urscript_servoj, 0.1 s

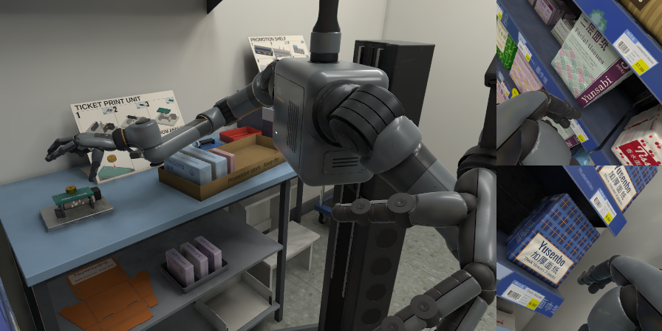R joints 28 58 -47 107 -20 -42 86, 675 -195 171, 65 2 -76, 75 7 65, 96, tips 17 -13 122, 29 106 123, 6 107 125, -13 40 67. L joints -40 23 92 129 -94 86 -102, 226 536 349, 87 -28 -40, -11 -91 41, 96, tips 17 13 122, 29 -106 123, 6 -107 125, -18 -107 121. Torso joints 658. Camera 367 745 542, -18 -90 -39, -98 19 0
servoj([0.4856, 1.0130, -0.8216, 1.8669, -0.3536, -0.7414, 1.4929]) # right
rq_move(0) # right
set_thumb([0.017, -0.013, 0.122]) # right
set_index([0.029, 0.106, 0.123]) # right
set_middle([0.006, 0.107, 0.125]) # right
set_ring([-0.013, 0.040, 0.067]) # right
servoj([-0.6959, 0.4002, 1.6096, 2.2521, -1.6417, 1.5017, -1.7754]) # left
rq_move(0) # left
set_thumb([0.017, 0.013, 0.122]) # left
set_index([0.029, -0.106, 0.123]) # left
set_middle([0.006, -0.107, 0.125]) # left
set_ring([-0.018, -0.107, 0.121]) # left
set_torso([0.658])

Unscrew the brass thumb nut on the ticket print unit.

servoj([0.4853, 1.0137, -0.8258, 1.8699, -0.3256, -0.7813, 1.5029]) # right
set_index([0.029, 0.106, 0.124]) # right
set_ring([-0.014, 0.040, 0.067]) # right
servoj([-0.6964, 0.4041, 1.6106, 2.2503, -1.6409, 1.5025, -1.7734]) # left
set_torso([0.657])
